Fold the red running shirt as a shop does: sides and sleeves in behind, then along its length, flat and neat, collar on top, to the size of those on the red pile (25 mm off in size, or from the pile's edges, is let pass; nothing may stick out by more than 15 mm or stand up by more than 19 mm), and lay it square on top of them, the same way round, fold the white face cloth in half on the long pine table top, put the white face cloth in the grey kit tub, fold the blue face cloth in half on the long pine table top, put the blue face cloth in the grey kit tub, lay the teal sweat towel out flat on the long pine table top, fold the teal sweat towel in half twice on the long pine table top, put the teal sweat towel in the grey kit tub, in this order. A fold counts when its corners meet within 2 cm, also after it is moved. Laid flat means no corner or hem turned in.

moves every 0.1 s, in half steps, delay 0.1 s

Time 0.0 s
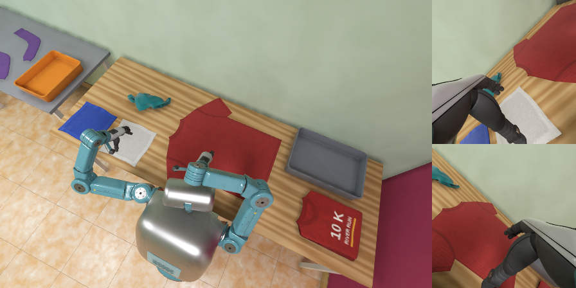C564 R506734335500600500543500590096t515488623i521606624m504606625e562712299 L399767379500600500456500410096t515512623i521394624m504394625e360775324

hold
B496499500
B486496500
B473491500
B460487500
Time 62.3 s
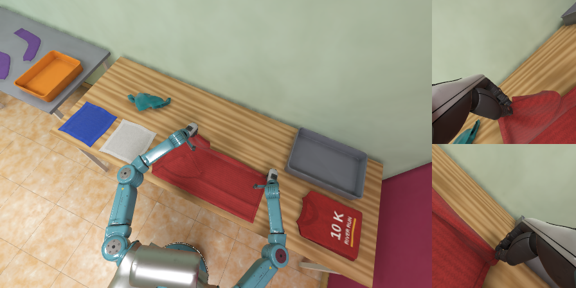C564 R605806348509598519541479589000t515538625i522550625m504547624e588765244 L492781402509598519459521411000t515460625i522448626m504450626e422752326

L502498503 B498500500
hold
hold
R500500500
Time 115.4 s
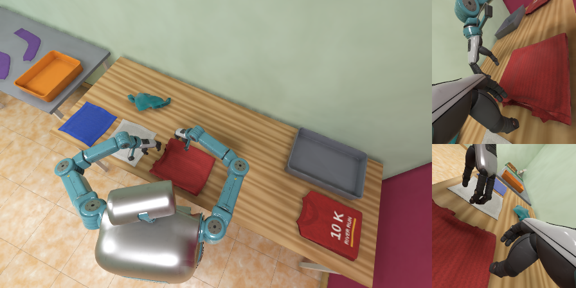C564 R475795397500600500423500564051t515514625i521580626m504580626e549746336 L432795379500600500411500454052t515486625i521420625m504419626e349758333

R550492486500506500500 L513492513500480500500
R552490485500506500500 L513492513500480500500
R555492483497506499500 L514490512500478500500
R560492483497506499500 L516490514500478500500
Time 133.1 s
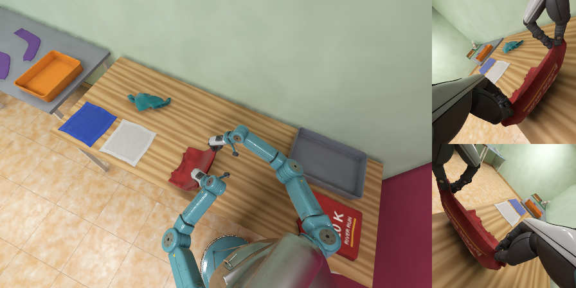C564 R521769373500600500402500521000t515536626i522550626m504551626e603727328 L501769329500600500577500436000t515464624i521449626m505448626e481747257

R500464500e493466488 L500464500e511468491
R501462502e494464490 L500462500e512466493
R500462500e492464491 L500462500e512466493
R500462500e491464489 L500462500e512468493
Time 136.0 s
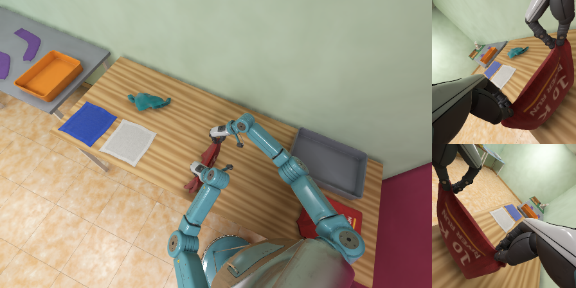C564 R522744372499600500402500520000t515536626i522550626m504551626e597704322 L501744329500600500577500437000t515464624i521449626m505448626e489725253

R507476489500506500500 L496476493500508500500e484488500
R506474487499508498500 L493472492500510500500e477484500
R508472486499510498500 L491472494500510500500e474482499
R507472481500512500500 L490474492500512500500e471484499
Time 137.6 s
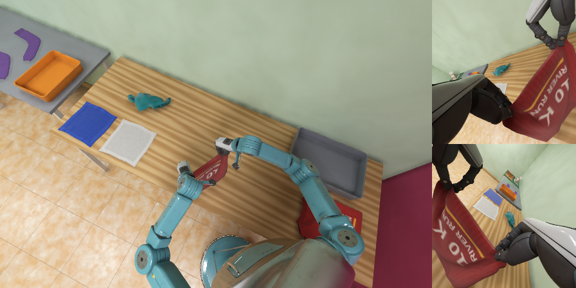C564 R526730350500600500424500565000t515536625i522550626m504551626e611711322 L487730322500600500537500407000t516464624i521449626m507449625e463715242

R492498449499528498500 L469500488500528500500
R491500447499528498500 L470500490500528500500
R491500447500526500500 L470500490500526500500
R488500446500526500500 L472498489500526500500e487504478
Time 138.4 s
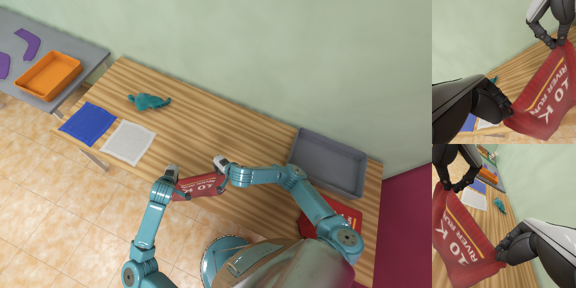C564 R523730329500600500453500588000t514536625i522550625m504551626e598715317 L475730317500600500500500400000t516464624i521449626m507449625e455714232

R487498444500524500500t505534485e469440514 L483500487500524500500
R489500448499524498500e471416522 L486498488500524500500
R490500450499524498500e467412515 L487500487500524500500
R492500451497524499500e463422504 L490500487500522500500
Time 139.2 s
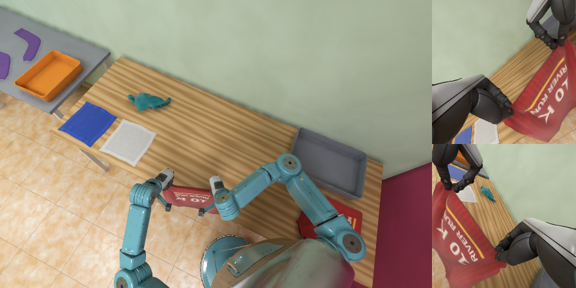C564 R518730306500600501488499599000t514537625i522550625m504551626e582690319 L469730312500600500464500407000t516464624i521449626m507449625e451713227

R495498468497514499500e472468484 L499500491497514499500
R494498471500512500500e474474483 L498500492498512501500
R495500477500510500500e481480488 L499500494500510500500
R497500480500508500500e484484489 L500500493500508500500
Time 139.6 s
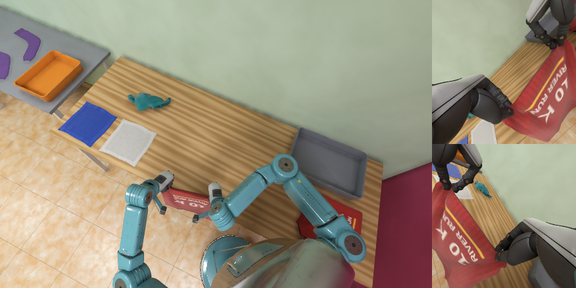C564 R516730299500600500499500600000t513537625i522550625m504551626e576683315 L469730310500600499454499411000t516464624i521449626m507449625e451712226

R499500482500506500500e488486491 L500498496500506500500
R499498487500506500500e491486494 L501498497500506500500
R499500491e495486496 L501500497
Re499486498
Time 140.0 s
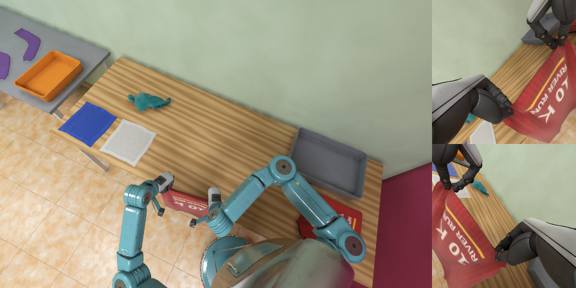C564 R516730295500600501504499600000t513537625i522550625m504551626e573680313 L469730309500600499450499414000t516464624i521449626m507449625e450713226

R501500497
hold
hold
hold
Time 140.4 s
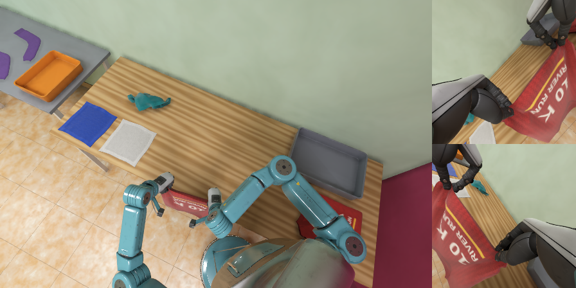C564 R516730295500600501504499600000t513537625i522550625m504551626e572678313 L469730308500600499449499414000t516464624i521449626m507449625e450712226

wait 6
B500501499
B500502496
B501504490
B502507483
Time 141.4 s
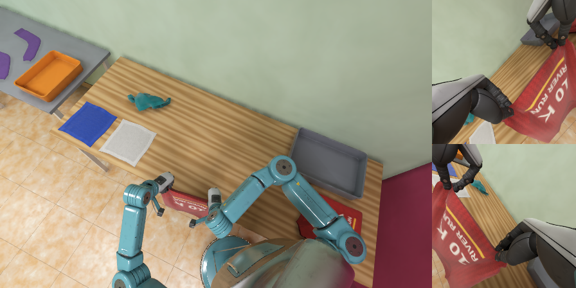C564 R516730295500600500504500600000t513537625i522550625m504551626e573678312 L469730309500600499449499414000t516464624i521449626m507449625e450712226

B502510476
R498500501 B503513470
B504516464
B504518458
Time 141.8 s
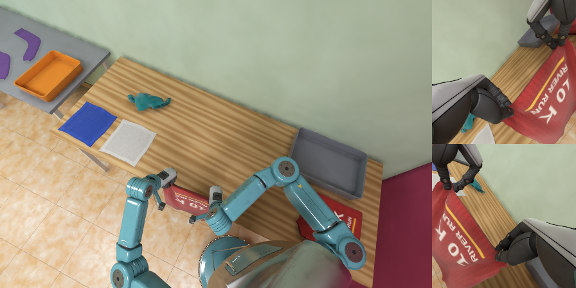C564 R517730297500600500511500599000t513537625i522550625m504551626e575678311 L472730314500600499443499418000t516464624i521449626m507449625e447712233

B504520452
B505522447
B506524442
B507526438
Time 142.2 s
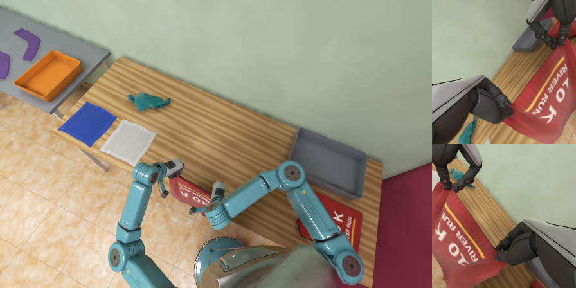C564 R521730302500600500526500597000t513537625i522550625m504551626e580678307 L478730325500600499432499427000t516464624i521449626m507449625e442712248

B507528433
B508530429
R500500500500502500500 B508531426
R500500500 B509532423
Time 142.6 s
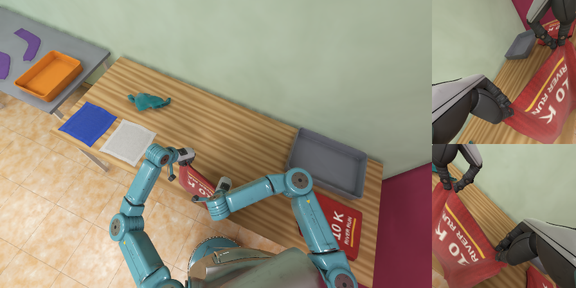C564 R526730307500600500544500590000t513537625i522550625m504552626e585678301 L489730339500600499419499442000t516464624i521449626m507449625e439712271

B509533421
B509534419
B509534417
B510535416
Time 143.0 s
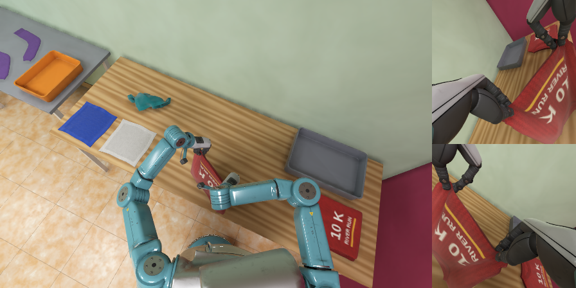C564 R534730312500600501565500576000t512537625i522549625m504552626e590678292 L506730352500600499407499463000t516464624i521449626m507449625e441712298

B510535416
B510535416
B509535417
B509534418
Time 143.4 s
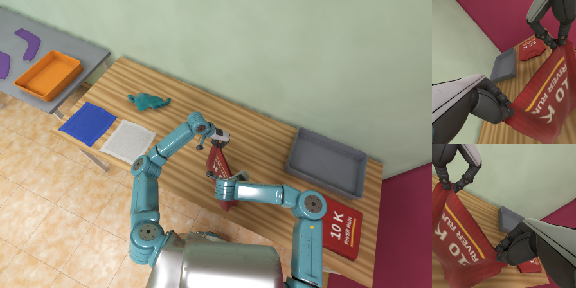C564 R543730315500600501580500559000t512537625i522549625m504552626e593678281 L524730360499600499401499485000t516464624i521449626m507449625e450712325

B509533419
B509533421
B508532424
B508531427
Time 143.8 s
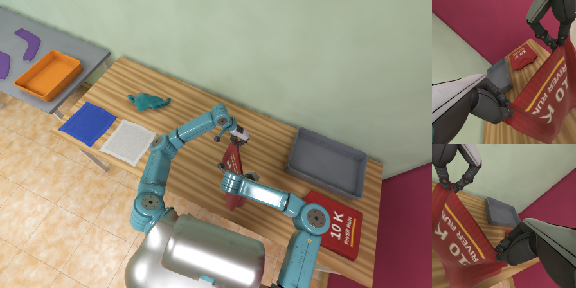C564 R553730315500600501593500538000t512537625i522549625m504552626e593678270 L546730364499600500400499510000t517464624i521449626m507449625e465712348

B508529431
B507527435
B506525439
B506524443
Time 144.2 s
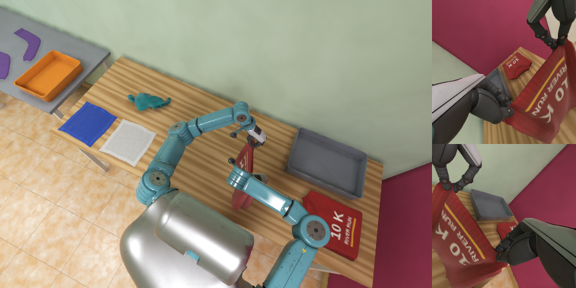C564 R562730314500600500599500514000t511537625i522549625m504552626e591678262 L567730362499600500406499533000t517464624i521449626m507449625e482712365

B505522449
B505519454
B504516460
B503514466
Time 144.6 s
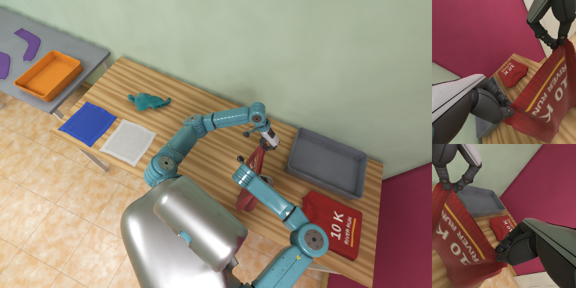C564 R568730312500600500600500498000t511537625i522549625m504552626e588678255 L581730359499600500412499548000t517464624i521449626m507449625e497712375

B502512472
B502509478
B501507485
B501504492
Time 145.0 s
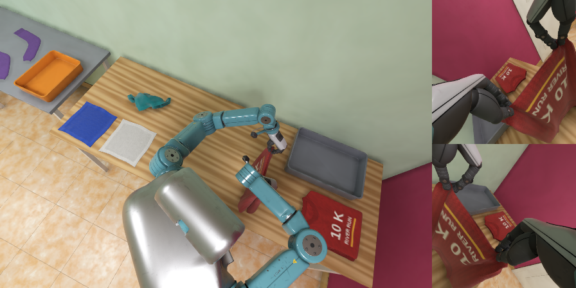C564 R571730310500600500599500489000t511537625i522549625m504552626e586678252 L588730356499600500417499556000t517464624i521449626m507449625e506712379

hold
hold
hold
hold
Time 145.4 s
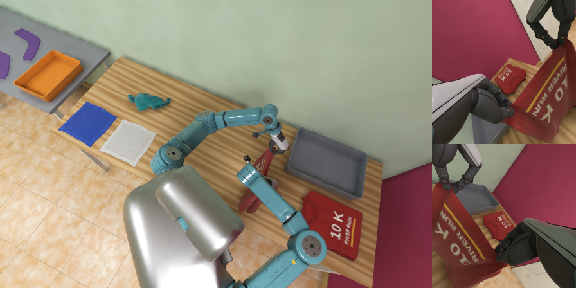C564 R572730310500600500599500488000t511537625i522549625m504552626e586678252 L589730355499600500418499557000t517464624i521449626m507449625e508712380

hold
hold
hold
hold
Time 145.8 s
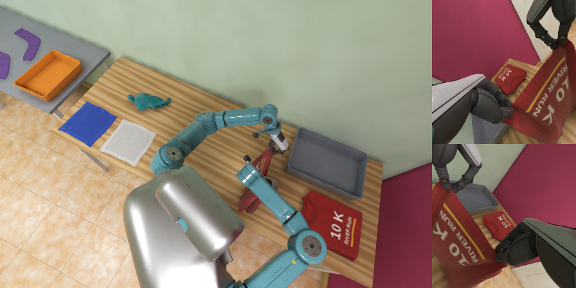C564 R572730310500600500599500488000t511537625i522549625m504552626e586678252 L589730355499600500418499557000t517464624i521449626m507449625e508712380

R500500500
hold
hold
hold
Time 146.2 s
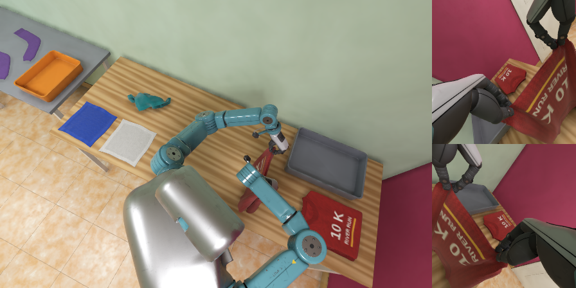C564 R572730310500600500599500488000t511537625i522549625m504552626e586678252 L589730355499600500418499557000t517464624i521449626m507449625e508712380

hold
hold
hold
hold
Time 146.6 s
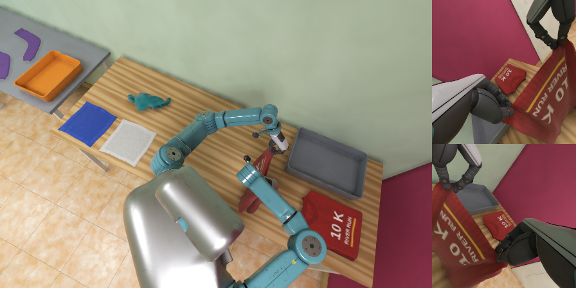C564 R572730310500600500599500488000t511537625i522549625m504552626e586678252 L589730355499600500418499557000t517464624i521449626m507449625e508712380

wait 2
R500500500 L500502500
R501502502e498486501 L501504502
R502506503e498484501 L504506502500502500500
R503510505e496490505 L508510505
R504514507499502503500e498500504 L510514505501504502500
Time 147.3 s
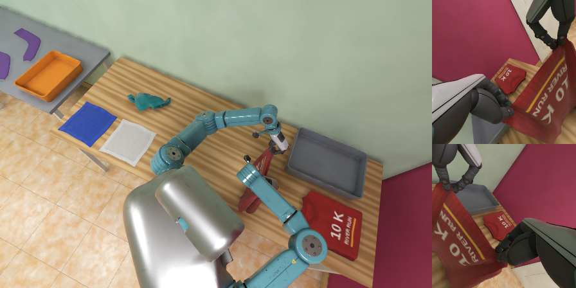C564 R572731310500600500599500488000t511537625i522549625m504552626e585676252 L589731355499600500418499557000t517464624i521449626m507449625e508713379

R507514508500504504500e498502504 L513516506503504501500
R510520505500504504500 L514520503503504501500
R511522503499504503500 L517520501501504502500
R514522501499504503500 L518520499502504503500
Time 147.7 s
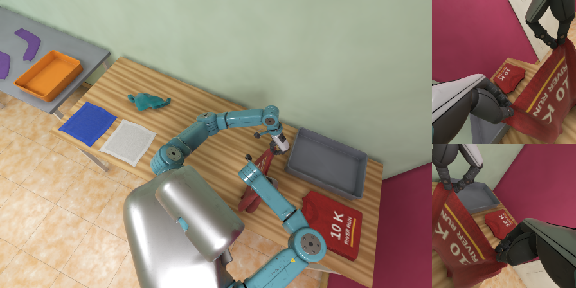C564 R573734312498600500599502486000t511537625i522548625m504552626e585677253 L592734356499600501419498559000t517464624i521449626m507449625e510713378

R515520498502502503500 L520520497
R519520493502502503500 L524520493504502502500
R523520488500502504500e512500481 L528520488505502504500
R531520486501502506500e513486478 L532520483503502505500
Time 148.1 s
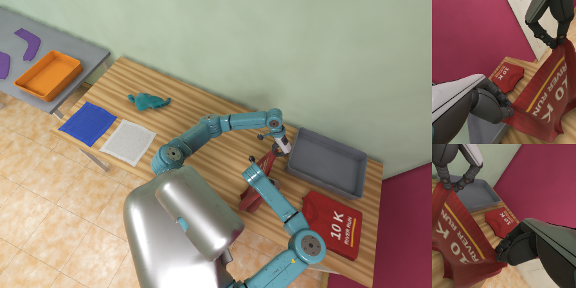C564 R577739311496600501599504484000t511537625i522548625m504552626e586680251 L596739356496600503421496561000t517464624i521449626m507449625e514713375

R533518485501502506500e516490472 L535520484502502503500
R533518485e513502476 L535520484504500502500
R530520484500500504500e513508476 L531518486504500502500
R530520484500500504500 L529518487504500502500
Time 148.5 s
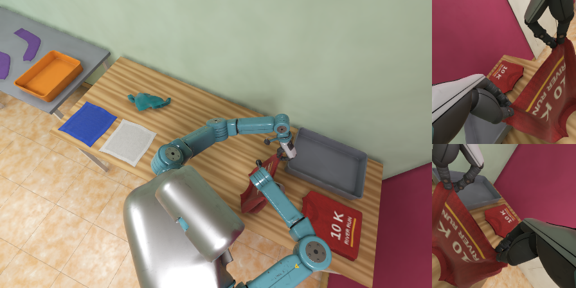C564 R583743308492600501598508483000t511537625i522548625m504552626e589679246 L603743352493600505421492561000t517464624i521449626m507449625e521712370

R529520487501500506500 L529518487502500503500
R528516488 L528516488502500503500
R523516488500500504500 L526516489504500502500
R518512491 L520514490504500502500
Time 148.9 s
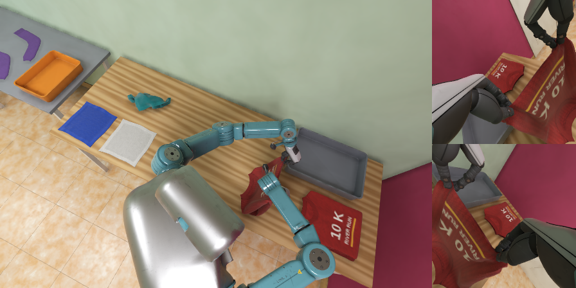C564 R589747305489599502598511483000t511537625i522548625m504552626e592681241 L609747350491599506422489561000t517464624i521449626m507450625e527710365

R516510492501500502500 L515508493
R511506495501500502500 L511506495
R505504497 L508504498
hold
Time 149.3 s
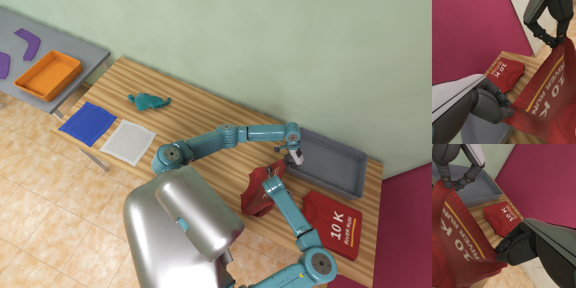C564 R593749304487599502598513483000t511537625i522548625m504552626e593682238 L612749348489599508422487561000t517464624i521449626m507450625e530709361

R502500499 L500500500501500502500
hold
hold
hold
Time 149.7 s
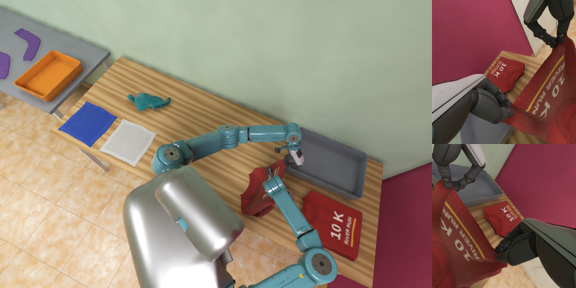C564 R593749304487599503598514483000t511537625i522548625m504552626e593682238 L613749348489599508422486561000t517464624i521449626m507450625e531708361

hold
B504496499
B513485499
B524473500
B531465500
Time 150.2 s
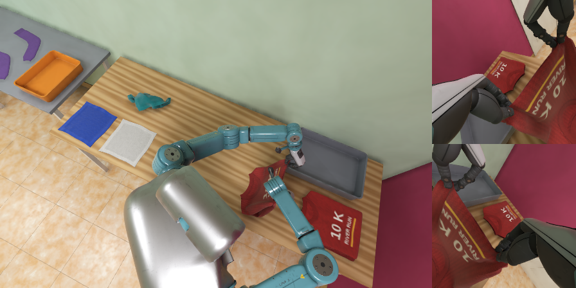C564 R595749303487599502598513483000t511537625i522548625m504552626e596682236 L615749347489599508422487561000t517464624i521449626m507450625e534708359

B533463500
B530467500
B521476500
B510488500
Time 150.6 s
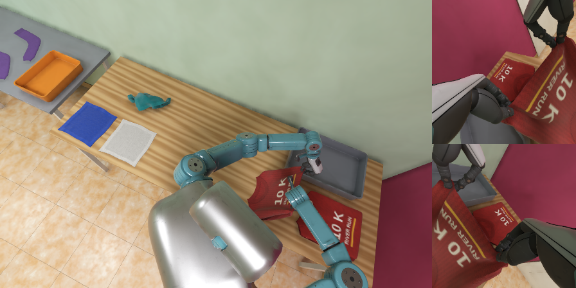C564 R615750294486599503598514483000t511537625i522548625m504552626e614682228 L635750338489599508422486561000t517464624i521449626m507450625e553708351

hold
hold
hold
hold
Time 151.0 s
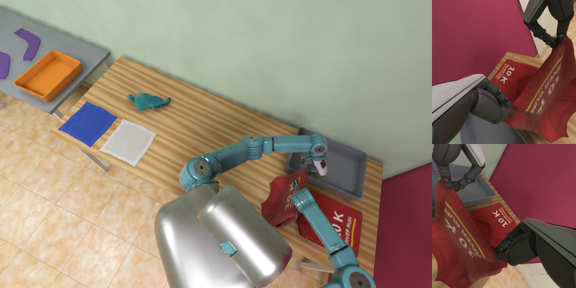C564 R618749292487599503598514483000t511537625i522548625m504552626e618682226 L638749336489599508422486561000t517464624i521449626m507450625e556708349

hold
hold
hold
hold
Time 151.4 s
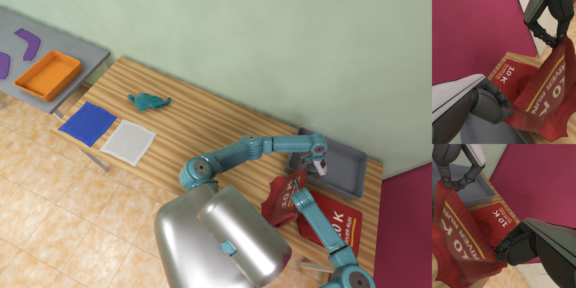C564 R618749292487599503598514483000t511537625i522548625m504552626e618682227 L638749336489599508422486561000t517464624i521449626m507450625e556708349

hold
hold
hold
hold
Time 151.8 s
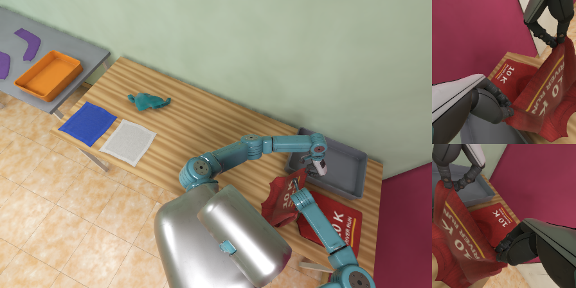C564 R618749292487599503598514483000t511537625i522548625m504552626e618682226 L638749336489599508422486561000t517464624i521449626m507450625e556708349

hold
hold
hold
hold
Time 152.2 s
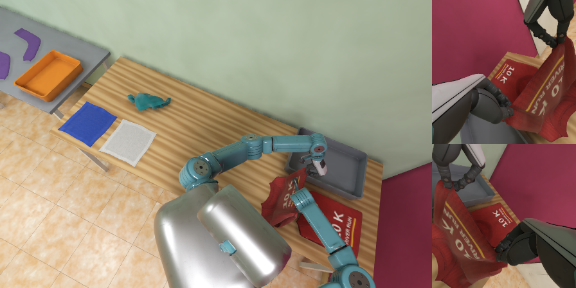C564 R618749292487599503598514483000t511537625i522548625m504552626e618682227 L638749336489599508422486561000t517464624i521449626m507450625e556708349

hold
hold
hold
hold
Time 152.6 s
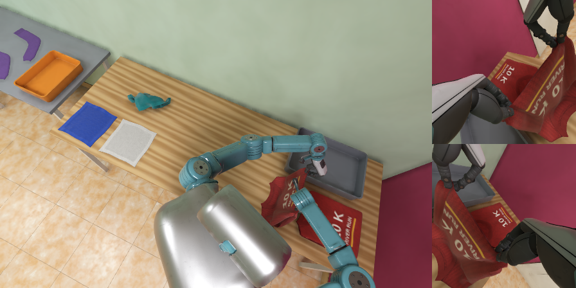C564 R618749292487599503598514483000t511537625i522548625m504552626e618682227 L638749336489599508422486561000t517464624i521449626m507450625e556708349

hold
hold
hold
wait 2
R500504500e500516500 L500504500
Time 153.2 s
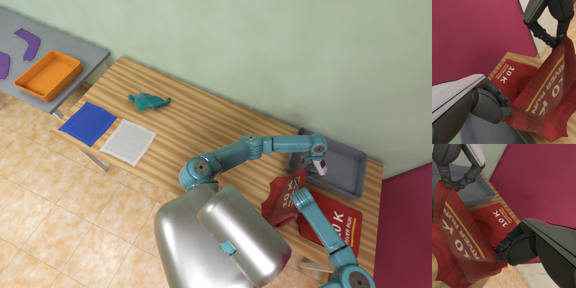C564 R618749292487599503598514483000t511537625i522548625m504552626e618682227 L638749336489599508422486561000t517464624i521449626m507450625e556708349

R500516500e503554493 L500516500e501524495
R500532500e504592491 L500532500e505548492
R500548500e502614492 L500548500e505562492
R500556500e497618495 L503554501e503562493
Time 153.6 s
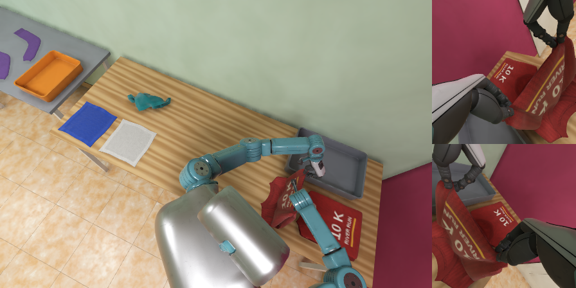C564 R618753292487599502598514483000t511537625i522548625m504552626e618692225 L638753336489599508422486561000t517464624i521449626m507450625e557713348

R500554500e493610497 L500554500e504560495
R500546500e495596499 L500546500e503554498
R498538501e494588501 L500538500e503550501
R498536501e490590503 L500536500e503550501
